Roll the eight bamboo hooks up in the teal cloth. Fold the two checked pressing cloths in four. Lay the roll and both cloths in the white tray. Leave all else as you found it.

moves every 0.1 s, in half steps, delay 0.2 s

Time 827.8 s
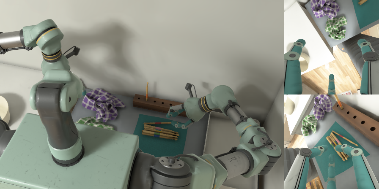C549 R529769455434574515575566506024t500480646i517510646m483510646e584712379 L428720449500600500597500476142t500582647i571459647m429459647e359673441

R477462523517472473500
R477464523515472473500
R477466525515472473500
R479468525517472471500
R477472525517472471500
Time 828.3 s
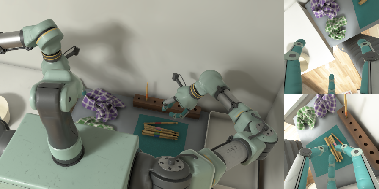C549 R525763461447584512583548528024t500480646i517510646m483510646e581706387 L428720449500600500597500476142t500582647i571459647m429459647e359673441

R477472525517472471500
R477476525517474473500
R479478525517472473500
R477480525517472473500
R477484523515472471500
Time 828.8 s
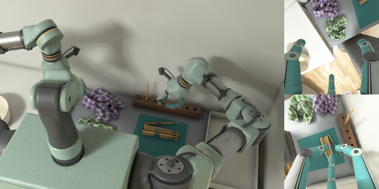C549 R521758466462592514583527550024t500480646i517510646m483510646e576701396 L428720449500600500597500476142t500582647i571459647m429459647e359673441

R475484527517474473500
R475488527515474473500
R475488531515474473500
R472488533515474473500
R472488535517474475500
